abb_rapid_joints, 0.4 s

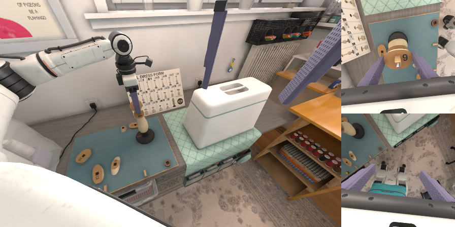R joints 140 15 -101 85 -42 98 -112, 370 -36 516, 0 0 -100, 0 -100 0, 128. L joints 92 57 -84 94 92 -98 -11, 481 328 277, -1 1 -100, -75 -66 0, 76. Torso joints 390. Base. Camera 147 29 632, 67 25 -70, 35 -94 0
T_ROB_R: MoveAbsJ [140.4,15.3,-101.2,84.5,-42.2,98.3,-112.1], vmax, fine, tool0;
T_ROB_R: g_MoveTo 128.0;
T_ROB_L: MoveAbsJ [92.3,57.2,-84.0,94.5,91.7,-98.4,-10.9], vmax, fine, tool0;
T_ROB_L: g_MoveTo 76.5;
Set_torso [390.4];
Set_base [0.0,0.0,0.0];

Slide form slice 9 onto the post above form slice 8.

T_ROB_L: MoveAbsJ [87.4,57.8,-85.1,95.3,88.7,-93.2,-10.9], vmax, fine, tool0;
T_ROB_L: g_MoveTo 71.6;
